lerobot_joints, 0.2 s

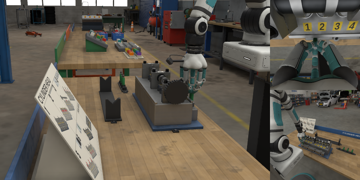R joints -21 16 138 0 26 167, 387 123 131, 0 0 -100, -83 -56 0, 5, tips 0 -9 146, 10 -3 146, 6 9 146, -7 9 146, -9 -2 147. Torso joints 734. Base. Camera 825 1316 466, -16 -95 -26, -99 17 1
{"j1.pos": -20.5, "j2.pos": 16.4, "j3.pos": 137.7, "j4.pos": -0.4, "j5.pos": 25.8, "j6.pos": 166.7, "grip.pos": 3, "thumb_x.pos": 0.0, "thumb_y.pos": -8.5, "thumb_z.pos": 146.4, "index_x.pos": 9.6, "index_y.pos": -2.6, "index_z.pos": 145.6, "middle_x.pos": 6.3, "middle_y.pos": 9.3, "middle_z.pos": 146.3, "ring_x.pos": -6.5, "ring_y.pos": 9.1, "ring_z.pos": 145.9, "little_x.pos": -9.2, "little_y.pos": -2.0, "little_z.pos": 146.8, "t1.pos": 733.7, "forward.pos": 0.0, "left.pos": 0.0, "turn_left.pos": 0.0}

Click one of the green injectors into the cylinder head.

{"j1.pos": -20.6, "j2.pos": 18.0, "j3.pos": 137.7, "j4.pos": -0.5, "j5.pos": 24.2, "j6.pos": 166.9, "grip.pos": 7, "thumb_x.pos": 0.0, "thumb_y.pos": 10.6, "thumb_z.pos": 133.8, "index_x.pos": -14.8, "index_y.pos": 4.5, "index_z.pos": 127.3, "middle_x.pos": -9.9, "middle_y.pos": -13.4, "middle_z.pos": 126.8, "ring_x.pos": 8.5, "ring_y.pos": -11.9, "ring_z.pos": 127.0, "little_x.pos": 17.8, "little_y.pos": 6.0, "little_z.pos": 125.9, "t1.pos": 732.4, "forward.pos": 0.0, "left.pos": 0.1, "turn_left.pos": 0.0}
